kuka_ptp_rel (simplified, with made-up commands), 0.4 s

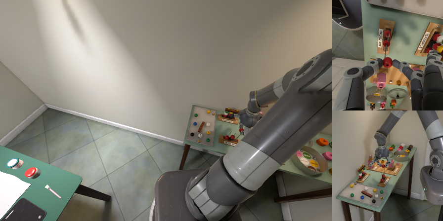R joints 59 32 18 114 -40 40 -13, 406 -376 158, -3 -13 -99, 96 -28 1, 21, tips 0 -24 176, 30 108 170, 0 21 178, -30 95 176. Torso joints 891. Base. Camera 15 149 894, 62 -6 -78, -10 -100 0

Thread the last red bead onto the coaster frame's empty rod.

PTP_REL {A1 -0.66, A2 0.50, A3 -1.56, A4 -0.17, A5 0.63, A6 0.05, A7 3.68}
GRIP(6.7)
